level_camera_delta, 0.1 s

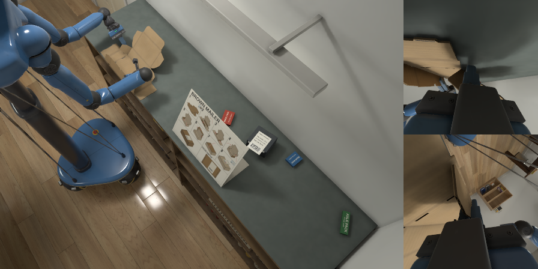R -482 1540 1147, -67 65 35, -71 -43 -56, 7. L -511 1547 1409, 49 71 -50, 80 -12 59, 0. Base. Camera 1574, -2 89 45, 100 2 0

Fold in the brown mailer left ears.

R503504503490501515493 L481498487517504495501 B500500500
